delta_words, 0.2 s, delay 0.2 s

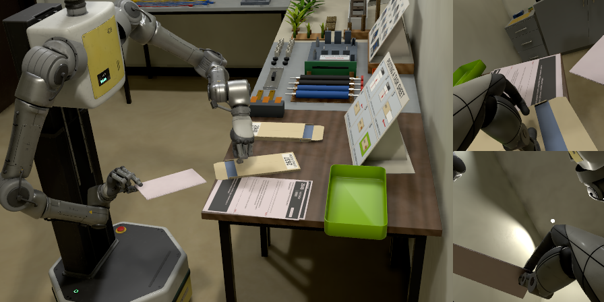R -350 954 1492, 79 -2 -61, 1 -100 4, 0, tips 17 41 133, 18 54 135, 7 49 68, -11 47 60. L -33 958 1622, -15 99 -4, -25 0 97, 12, tips 16 -30 122, 18 -71 124, 7 -47 80, -11 -44 72. Base. Camera 1000, -4 49 87, 100 7 0

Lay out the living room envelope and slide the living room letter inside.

R left 5 down 1 near 3 tipright 1t498531485i507469482m500499500r500499500 L left 16 down 4 near 54 tipnear 2 cw 2 tipleft 10 open 1t500500501i500500500m500500500r500500500 B500500500
